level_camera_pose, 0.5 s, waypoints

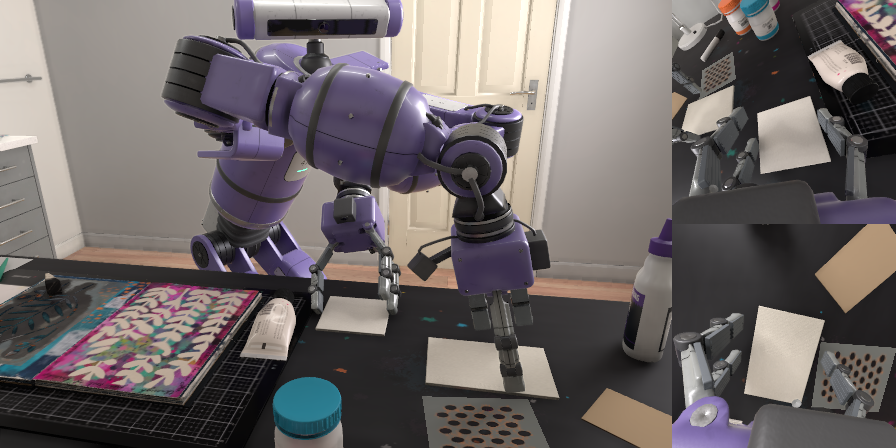R 205 355 516, 25 97 0, -21 5 -98, 115. L 16 354 650, -5 60 -80, -96 20 21, 97. Camera 381, -1 34 94, 100 2 0
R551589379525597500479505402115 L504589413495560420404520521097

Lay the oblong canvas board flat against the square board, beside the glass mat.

R551592379 L504589413495561421404520521093
